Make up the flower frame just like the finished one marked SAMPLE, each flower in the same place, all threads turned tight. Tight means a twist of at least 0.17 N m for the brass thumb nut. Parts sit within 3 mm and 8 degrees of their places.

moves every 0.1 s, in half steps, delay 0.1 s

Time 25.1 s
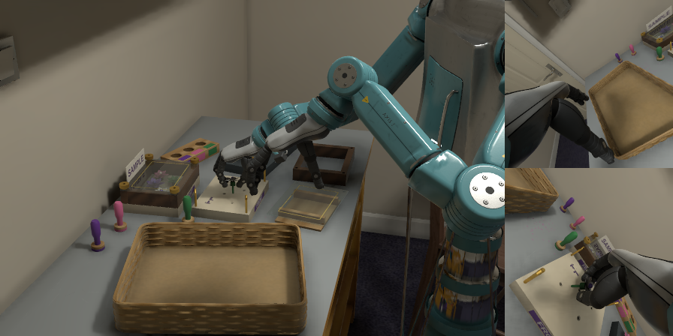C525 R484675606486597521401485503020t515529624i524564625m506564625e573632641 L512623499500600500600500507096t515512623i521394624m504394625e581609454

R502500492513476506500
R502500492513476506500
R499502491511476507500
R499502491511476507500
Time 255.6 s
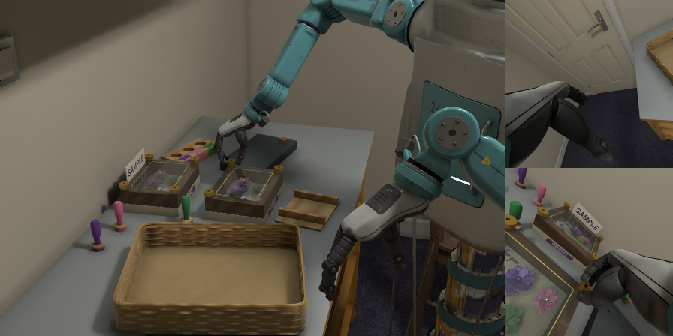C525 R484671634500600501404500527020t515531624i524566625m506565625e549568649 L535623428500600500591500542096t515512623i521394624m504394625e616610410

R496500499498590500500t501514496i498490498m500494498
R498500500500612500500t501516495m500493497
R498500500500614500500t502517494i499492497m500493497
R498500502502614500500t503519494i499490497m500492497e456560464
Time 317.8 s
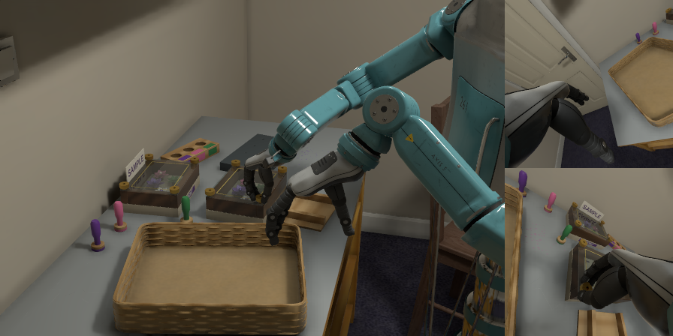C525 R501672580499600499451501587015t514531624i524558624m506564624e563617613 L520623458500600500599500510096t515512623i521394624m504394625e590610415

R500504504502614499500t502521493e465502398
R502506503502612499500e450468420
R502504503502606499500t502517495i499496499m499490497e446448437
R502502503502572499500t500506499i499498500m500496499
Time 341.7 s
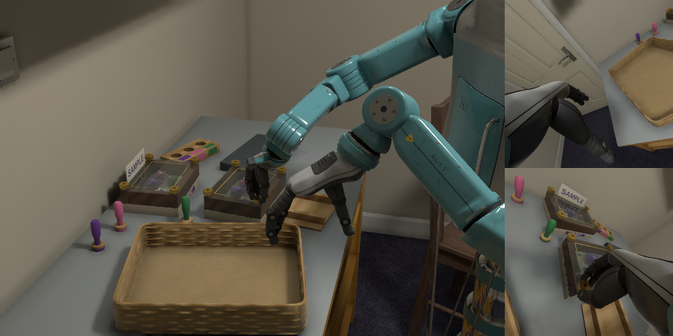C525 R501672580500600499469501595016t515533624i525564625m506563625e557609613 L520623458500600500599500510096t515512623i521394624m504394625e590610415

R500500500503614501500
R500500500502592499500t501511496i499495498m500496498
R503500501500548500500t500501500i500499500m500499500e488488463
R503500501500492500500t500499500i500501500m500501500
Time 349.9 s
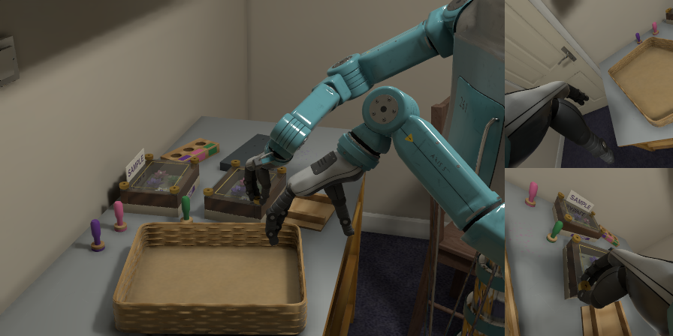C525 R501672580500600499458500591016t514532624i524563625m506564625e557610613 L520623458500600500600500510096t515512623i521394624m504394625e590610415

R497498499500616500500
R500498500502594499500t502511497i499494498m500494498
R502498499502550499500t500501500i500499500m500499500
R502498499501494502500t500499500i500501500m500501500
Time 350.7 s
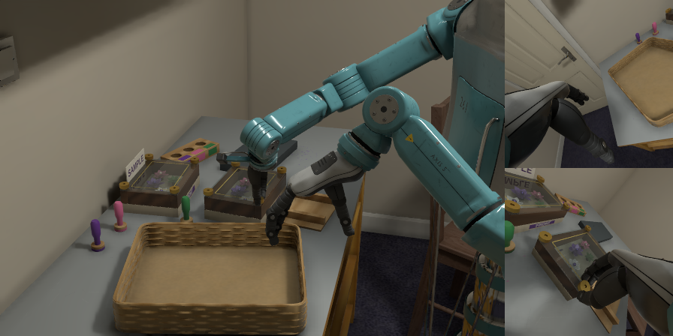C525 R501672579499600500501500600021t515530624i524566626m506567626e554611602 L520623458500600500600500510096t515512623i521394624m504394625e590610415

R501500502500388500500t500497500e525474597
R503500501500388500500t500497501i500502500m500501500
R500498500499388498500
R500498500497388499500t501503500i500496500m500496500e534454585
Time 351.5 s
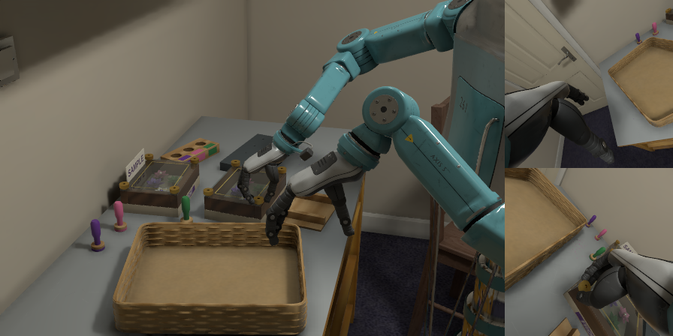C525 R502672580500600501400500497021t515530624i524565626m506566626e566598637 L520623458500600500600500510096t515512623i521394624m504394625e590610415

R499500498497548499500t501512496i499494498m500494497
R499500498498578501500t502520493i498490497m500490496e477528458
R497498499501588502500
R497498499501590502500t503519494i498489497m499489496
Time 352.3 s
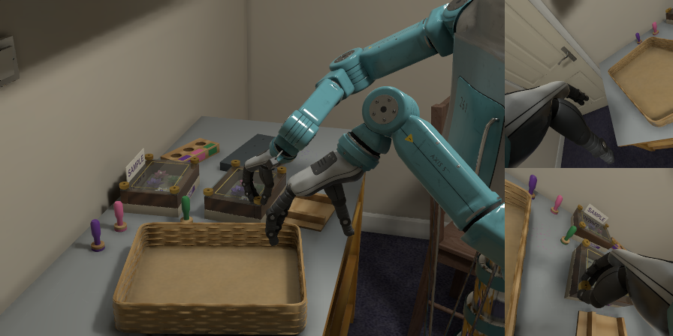C525 R501672579500600499435501576016t516533624i524564625m506564625e559608619 L520623458500600500600500510096t515512623i521394624m504394625e590610415

R500498500502540499500t500501500i499499500m500499500
R500498500501496502500t500499500i499501500m500501500
R500496500501452502500t500498500i500501500m500501500
R501496502500422500500t500498500i500502500m500502500e516474567
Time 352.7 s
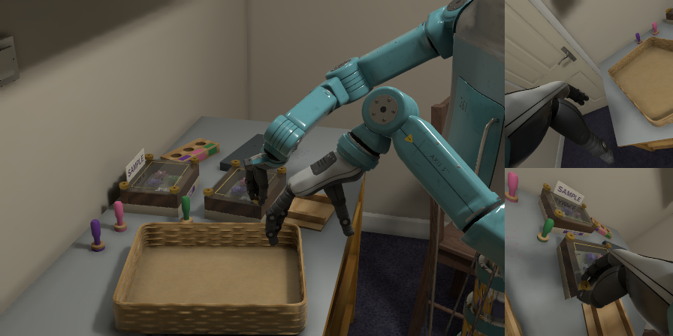C525 R501672579500600500460500592019t515531624i524565626m506566626e557610612 L520623458500600500600500510096t515512623i521394624m504394625e590610415

R501496502500412500500t500497500i500502500m500502500
R501496502500412500500t500497500i500503500m500503500
R501498502500414500500t500497500i500501500m500501500
R501500502499414498500t500497500i500501500e527462561
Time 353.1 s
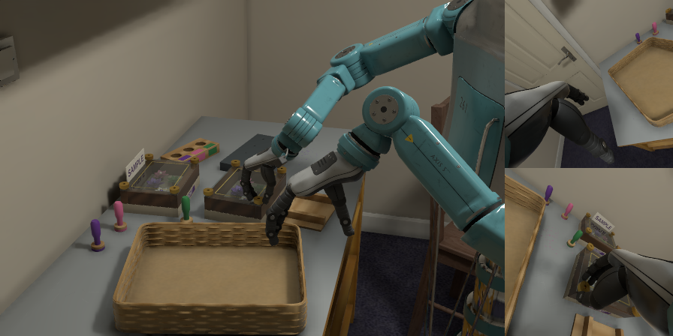C525 R501671580500600500415500553025t515528624i524568626m506568625e561604626 L520623458500600500600500510096t515512623i521394624m504394625e590610415

R499500503499412498500
R498498501498428501500m501500500
R498500501498462501500
R498500501t500499500
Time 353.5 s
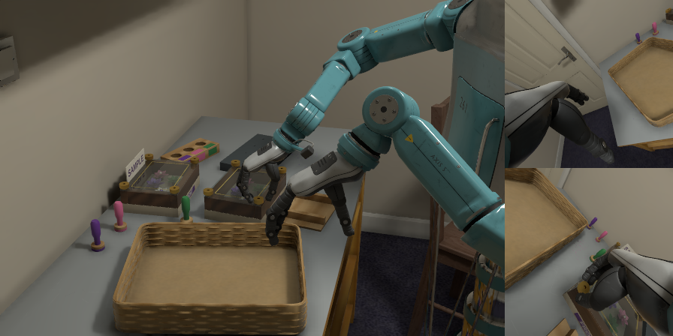C525 R502671580500600501400500495028t515526624i524569626m506569625e566597637 L520623458500600500600500510096t515512623i521394624m504394625e590610415

hold
hold
hold
hold
Rt500502500i500497500m500497500
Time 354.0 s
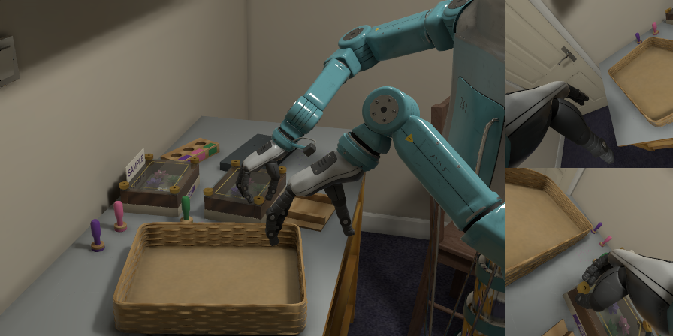C525 R501671580500600500400500491029t515525624i524569626m507569625e567597638 L520623458500600500600500510096t515512623i521394624m504394625e590610415

Rt500504500i500494500m500495500
Rt500504500m500495500
Rt500504500i500494500m500494500
Rt500504500i500499499m500500499
hold
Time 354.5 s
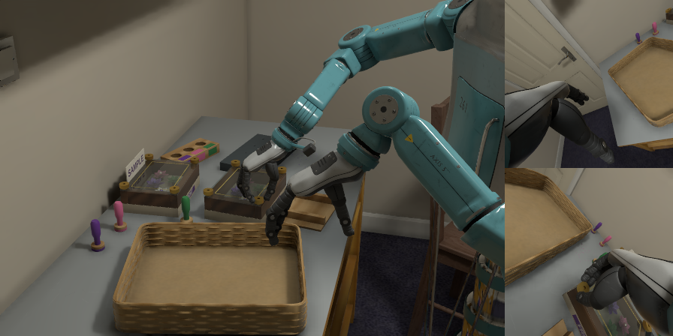C525 R501671580500600500400500491020t515529624i524563626m507565626e567597638 L520623458500600500600500510096t515512623i521394624m504394625e590610415

R502500499t501509497i499493498m499493497
Rt502519494i498487497m499487496
R500500500500504500500t502519493i498487496m499486495
R502502499500526500500t502520493i498488496
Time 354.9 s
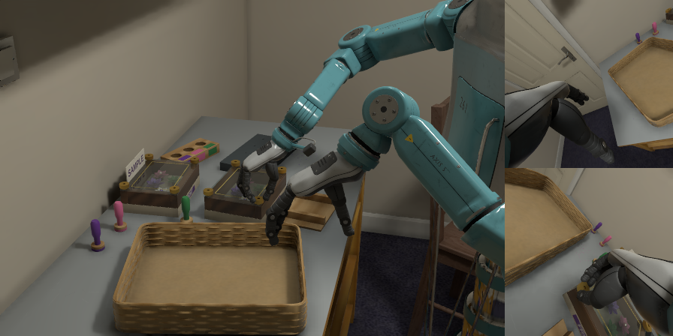C525 R501671580500600500400500491014t516533623i524561625m506562625e566597638 L520623458500600500600500510096t515512623i521394624m504394625e590610415

R503508501499552498500t501513495i499494497m500491496
R503510501499564498500t502514495i499494498e480526463
R504510500502568499500t502515494e477526458
R504512500502566499500i499493498m499490496e479528452
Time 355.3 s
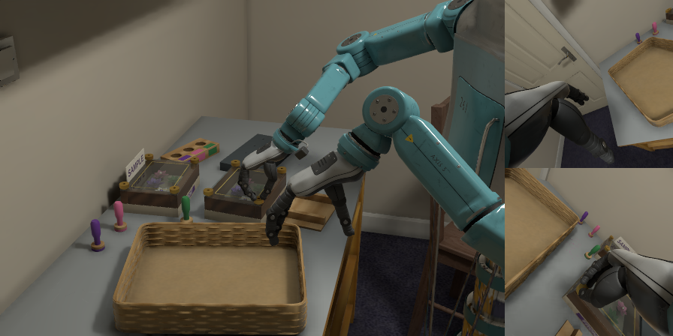C525 R501670580500600499402500521008t515536623i523557624m506561625e564600633 L520623458500600500600500510096t515512623i521394624m504394625e590610415

R504512500501564497500t503516493m499489495e480528451
R504512500501560497500t503517493i498493497
R506512499501558497500t504518493i498492497m500488495
R505512497499558498500t504519492
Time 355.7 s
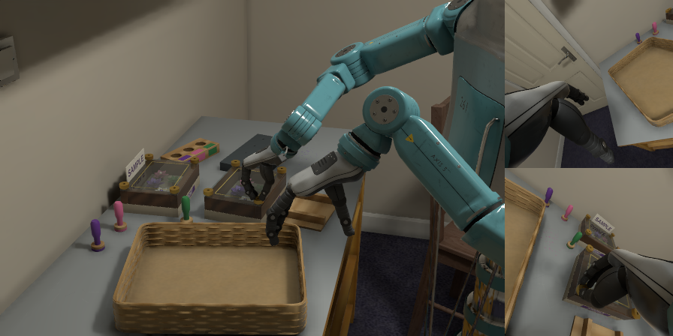C525 R501671580499600500422500563008t514536622i523556624m506562625e560605624 L520624458500600500600500510096t515512623i521394624m504394625e590610415

R505512497499558498500
R505512497501554497500t504521491i498491496m499487494
R505512497501548497500e487512454
R505512497499546498500t505522490m499486494e487508459
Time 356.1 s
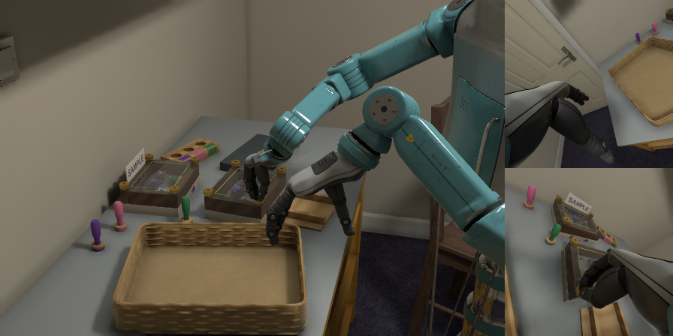C525 R500671580499600500454499589008t513536622i523556624m507562625e557609614 L520623458500600500600500510096t515512623i521394624m504394625e590610415

R507512496499544498500
R507512496498540497500
R507512496498538497500
R506512494499536498500
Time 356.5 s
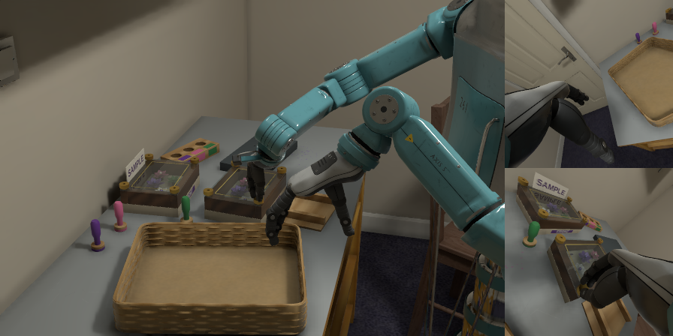C525 R500671580499600500484499599007t513537622i523556624m506562625e555610606 L520623458500600500600500510096t515512623i521394624m504394625e590610415

R506512494499536498500
R506512494498534497500
R508512493498534497500
R508512493497534499500
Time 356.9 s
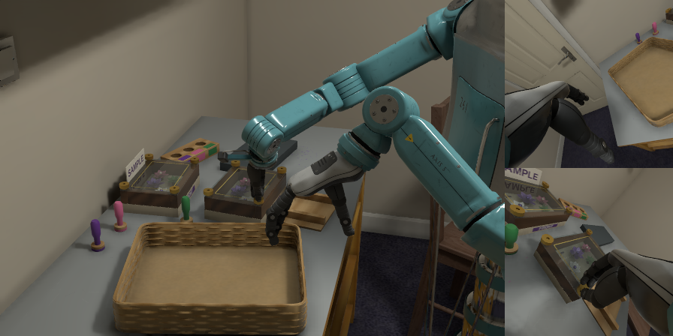C525 R500671580499600501510499600007t511537622i523555623m507562625e553611600 L520623458500600500600500510096t515512623i521394624m504394625e590610415

R508512493497534499500
R508512493498534497500
R508512493498532497500
R507512491497520499500
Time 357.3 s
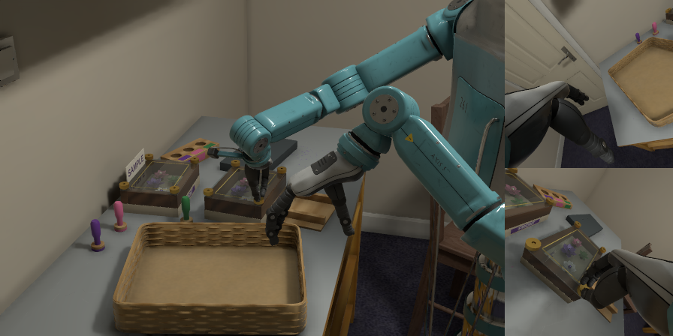C525 R500671580499600501536499593007t511537622i523555623m507563625e551610592 L520623458500600500600500510096t515512623i521394624m504394625e590610415

R507512491497508499500
hold
hold
R500500500500500500500
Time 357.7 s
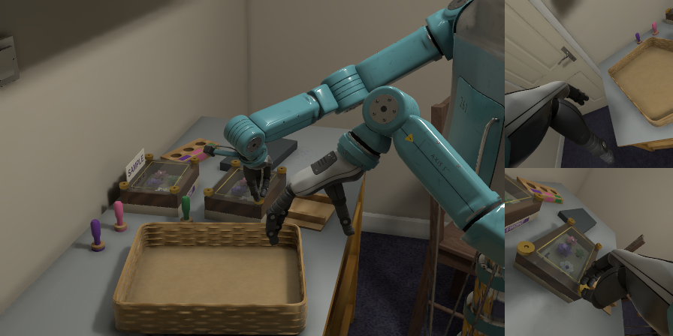C525 R500671580499600501542499591007t510537622i523555623m507563625e551609591 L520623458500600500600500510096t515512623i521394624m504394625e590610415

hold
hold
hold
R500500500500500500500
hold
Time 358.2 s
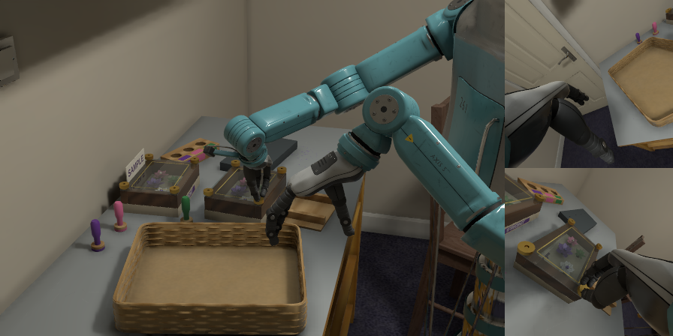C525 R500671581499600502541499591007t510537622i523555623m507562625e551610592 L520623458500600500600500510096t515512623i521394624m504394625e590610415

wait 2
Rt508520492
Rt507517494i499494498m499488495
Rt506504499i500503500m499496498
Rt505491502i501512502m500505500
Rt505487502i501515502m500508500
Rt504485503m500509501
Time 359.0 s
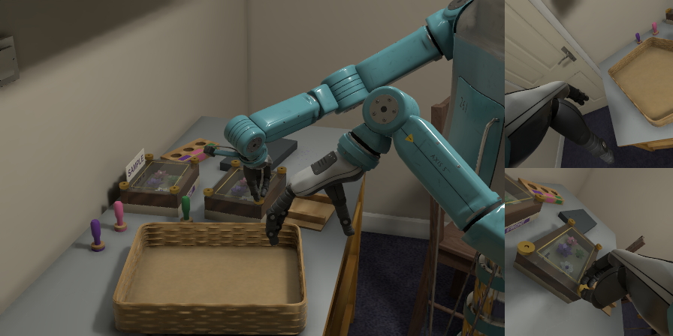C525 R500670580499600502541499591009t512536622i523558624m506562624e551609592 L520623458500600500600500510096t515512623i521394624m504394625e590610415

Rt503488502m500505501
Rt501496500m500501500
Rt500501500
R501488497497500499500t499502500e490480515
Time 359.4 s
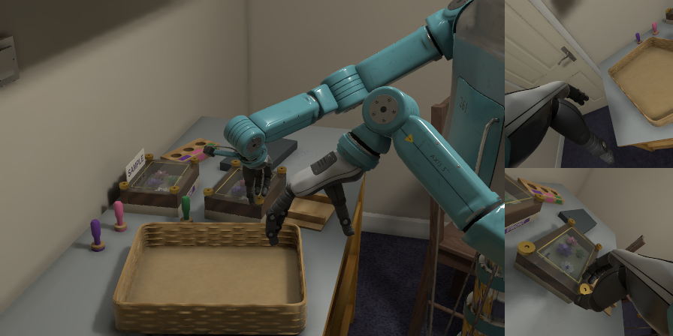C525 R500671581499600502541499591034t516522625i524570625m506571625e551609592 L520623458500600500600500510096t515512623i521394624m504394625e590610415

R504470495497502499500e479458531
R510466508497494499500e485460549
R516474528499480498500e498476564
R519486544499470498500
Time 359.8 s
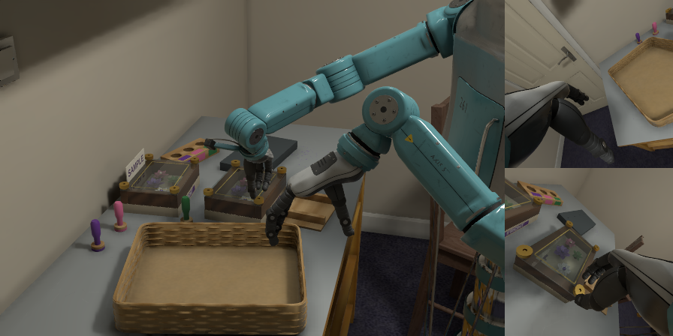C525 R501665581499600500538500593032t515523625i524570625m506570625e549603601 L520623458500600500600500510096t515512623i521394624m504394625e590610415

R522496552499464498500
R522500557499462498500
R523500558501460497500
R523500558500460500500
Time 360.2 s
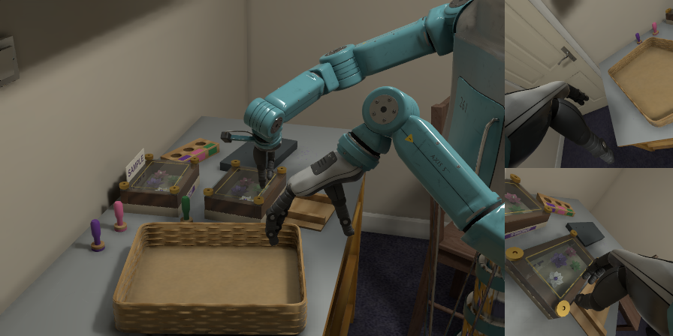C525 R505664591499600500515500599032t515523625i524570625m506570625e553602614 L520623458500600500600500510096t515512623i521394624m504394625e590610415

R522500557500462500500
R522500557500462500500
R520500558500462500500
R520500558500462500500e544468567
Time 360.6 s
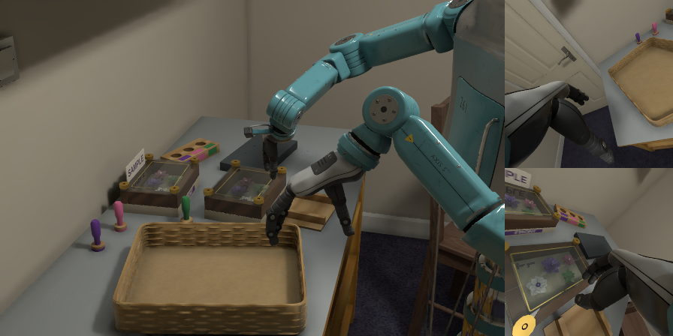C525 R510664603499600500486500599031t515524625i524570625m506570625e561599630 L520623458500600500600500510096t515512623i521394624m504394625e590610415

R523500558500460500500
R521500555500462500500
R520502553499464498500
R516506542499472498500
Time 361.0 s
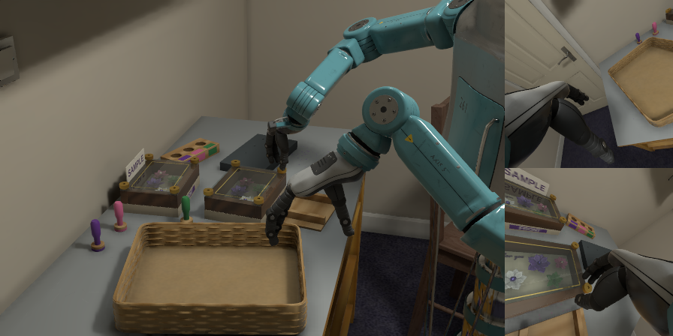C525 R515664615499600500459500591031t515524625i524570625m506570625e571592644 L520623458500600500600500510096t515512623i521394624m504394625e590610415

R511514526500484500500
R504516511500492500500
hold
hold
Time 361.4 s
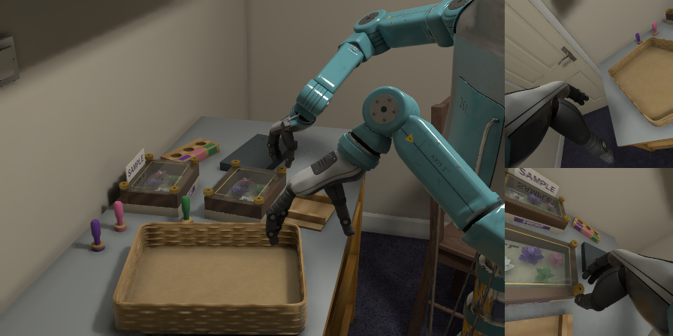C525 R517666622500600500446500584031t515524625i524570625m506570625e578590649 L520623458500600500600500510096t515512623i521394624m504394625e590610415

hold
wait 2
R499500498
hold
R497500499
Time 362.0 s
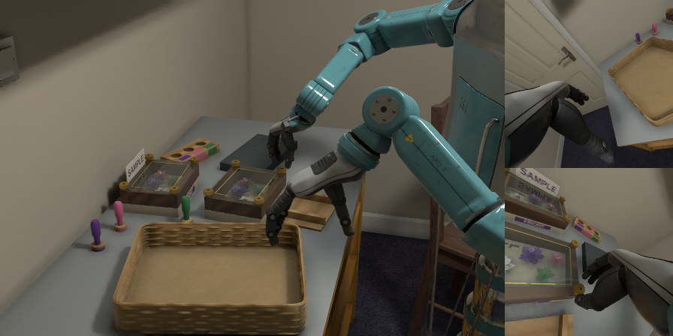C525 R517667622500600500445500584031t515524625i524570625m506570625e578590649 L520623458500600500600500510096t515512623i521394624m504394625e590610415

hold
R500500500
R500502500
R501510502500502500500
R500516504
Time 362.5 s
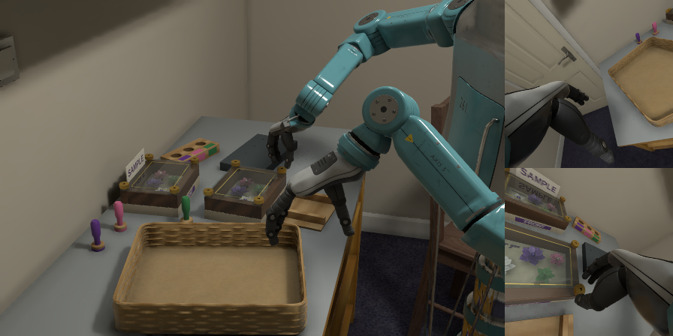C525 R517667622500600500446500584031t515524625i524570625m506570625e577590649 L520623458500600500600500510096t515512623i521394624m504394625e590610415

R500518504
R501514502t500502499
R500512500501500502500t500501500i500499500m500499500
R499508498
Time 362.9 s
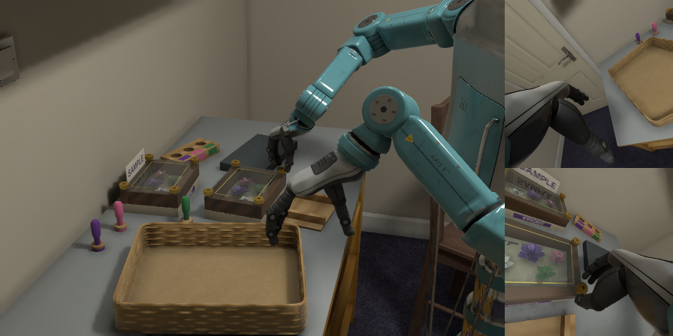C525 R517670622500600500446500584031t515524625i524570625m506570625e577591648 L520623458500600500600500510096t515512623i521394624m504394625e590610415

hold
R500502500
Rt500504500i500497500m500497500
Rt500506500i500495500m500496500
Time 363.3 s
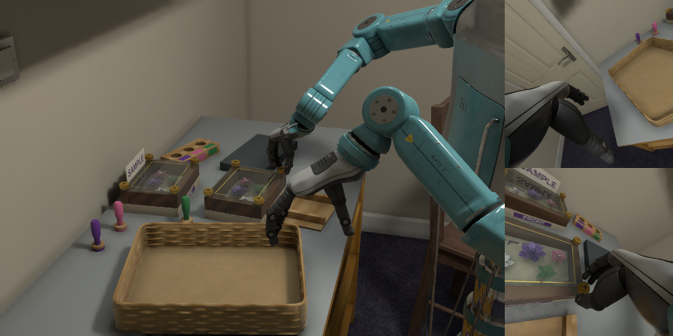C525 R517671622499600500446500584030t515524625i524569625m506569625e577592648 L520623458500600500600500510096t515512623i521394624m504394625e590610415

Ri500495500m500496500
Rt500505500i500495500m500496500
Rt500505500i500495500m500501500
Rt500501500i500499500m500499500
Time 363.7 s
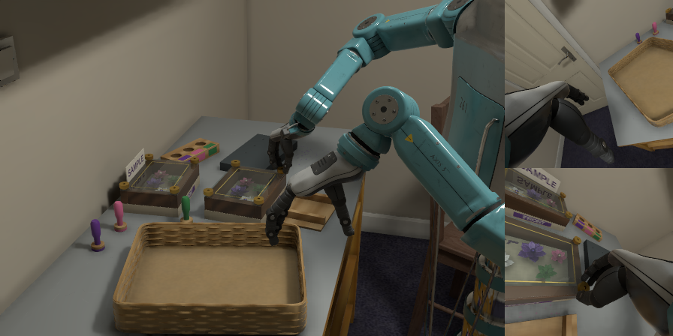C525 R517671622499600500446500584019t515530625i524563626m506566625e577592648 L520623458500600500600500510096t515512623i521394624m504394625e590610415

Rt501513496i499495498m500494498
R500500500t502523491i498490496m499488495
R500500500500506500500t502522492
R500502500500532500500i498489497m500489496
R500508500499558498500t501514495i499494499m500491497
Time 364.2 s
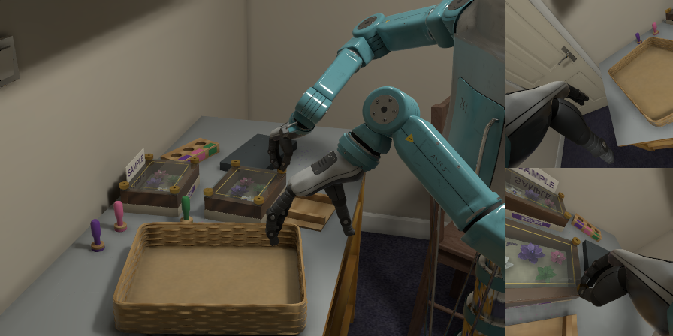C525 R517671622499600500450499587008t516538623i524558624m506564624e577592648 L520623458500600500600500510096t515512623i521394624m504394625e590610415

R503508501501570497500t502515494i499494498e460522461
R504510500501570497500t504516494m499490497e462520460
R504512500499566498500t505517493i498495498m499489496
R506512499499560498500t506514495i499497499m499491497
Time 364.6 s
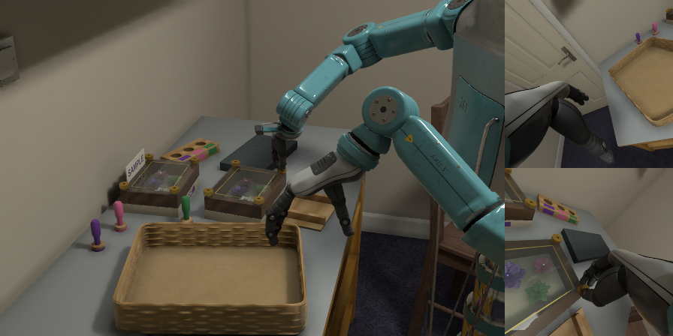C525 R516670622499600501496499600006t510538622i524555623m506564624e570596641 L520623458500600500600500510096t515512623i521394624m504394625e590610415

R508512498499550498500t507515495
R510512497499540498500
R510512497499524498500t508516494i498497499m499489497
Rt508512495i499498499m499490497
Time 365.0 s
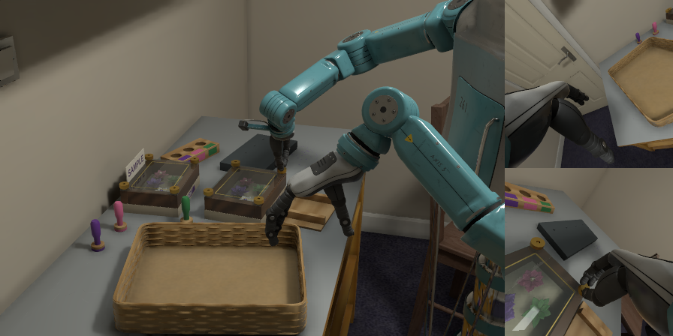C525 R515670623499600501528499596005t509539622i524554623m506565624e566599636 L520624458500600500600500510096t515512623i521394624m504394625e590610415

Rt508507498i499501500m500492499
Rt507502500i500503501m500495500
R500500500500500500500t507499501i500505501m500497500
hold
Rt504501499i500502500m500496499
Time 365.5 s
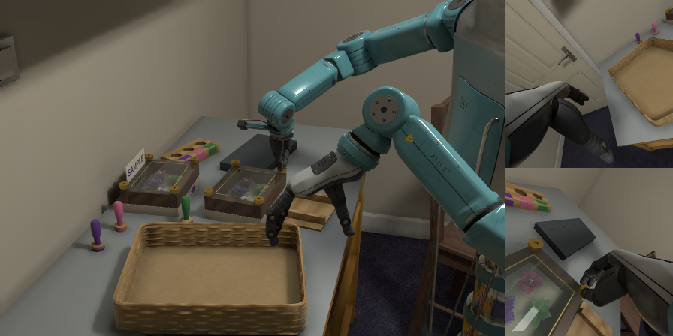C525 R516670623499600501529499596007t512538623i524556624m507564625e565599635 L520624458500600500600500510096t515512623i521394624m504394625e590610415

Rt502503499
R500500500500500500500t502504499i500499500m500496499
Rt502505499i499499500m499495499
Rt502506498i499498500m499495498
Rt502507498m499494498
Rt502508497i500498499
Rt502505498i500501500m500496498
Rt502496500i501507501m500500499
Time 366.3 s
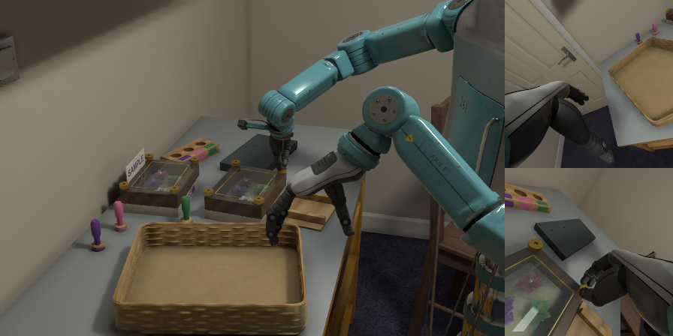C525 R516670623499600502529499596008t514537623i523556623m506564625e565599635 L520623458500600500600500510096t515512623i521394624m504394625e590610415

Rt501488501i501512502m500505500
Rt501486502i501511502m500506501
Ri500507501
Rt500495501i500503500
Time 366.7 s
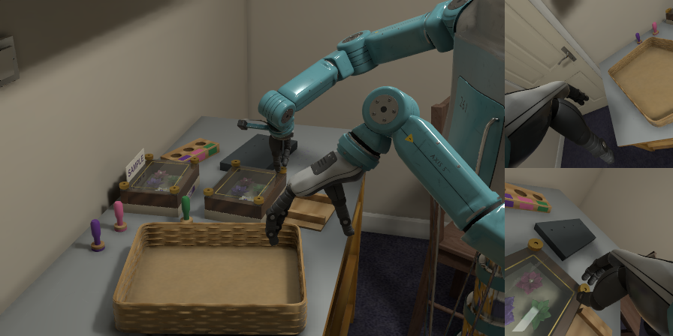C525 R515670623499600501529499596027t515526624i524568626m506569625e565599635 L520623458500600500600500510096t515512623i521394624m504394625e590610415

hold
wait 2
Rt500501500
R502490499499500498500t500496500i500505500m500505500
R507474496498502497500t500501500i501500500m500500499
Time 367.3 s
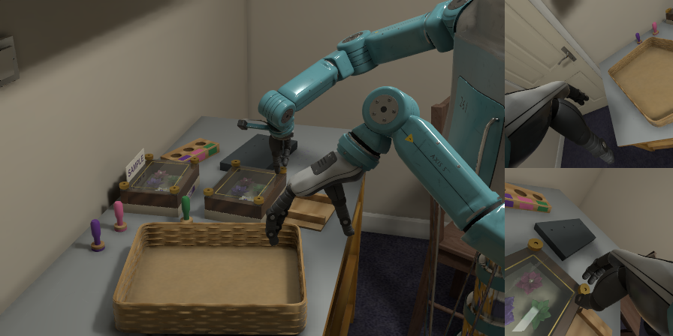C525 R516670623499600501529499596031t515524625i524570625m506570626e565599635 L520623458500600500600500510096t515512623i521394624m504394625e590610415

R513454490t500495500i500505500m500504500
R520440483t500491500i500509500m500509500
R533432473t500487500i500513500m500513500e506470522
R547426461500500500500i500509500e496446521
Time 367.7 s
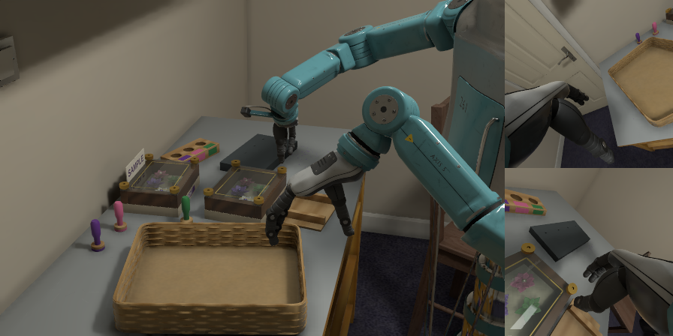C525 R519660620500600501530500595046t515517625i524578626m506577626e566596638 L520623458500600500600500510096t515512623i521394624m504394625e590610415

R554426454e487424517
R557428455m500501500e483416510
R550440463e487432505
R533460478e492454502
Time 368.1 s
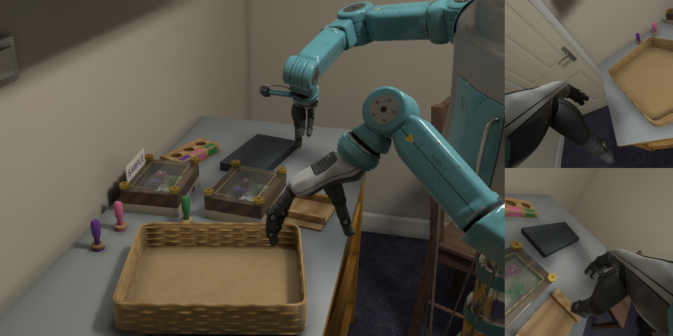C525 R530644611499600501530500595060t515510625i524584626m506584625e564582641 L520623458500600500600500510096t515512623i521394624m504394625e590610415

R515482491498500497500
R504494495
hold
R500500500500500500500
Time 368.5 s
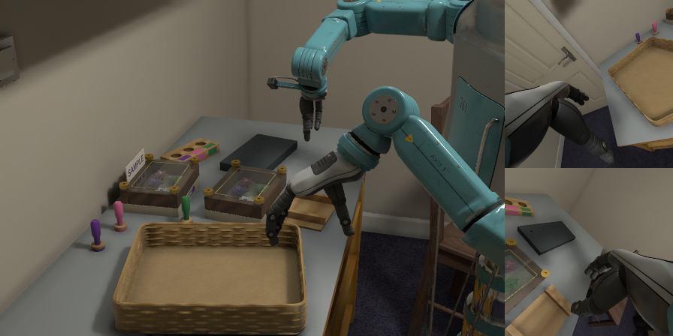C525 R533640608500600500530500595060t515509625i524584626m506584625e563576642 L520623458500600500600500510096t515512623i521394624m504394625e590610415

hold
hold
hold
hold
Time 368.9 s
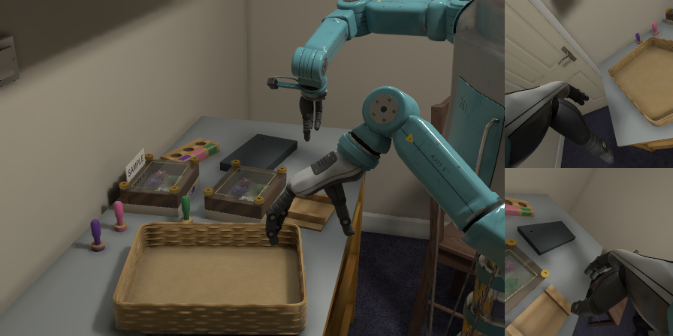C525 R533640608500600500530500595060t515509625i524584626m506584625e564576642 L520623458500600500600500510096t515512623i521394624m504394625e590610415

hold
hold
hold
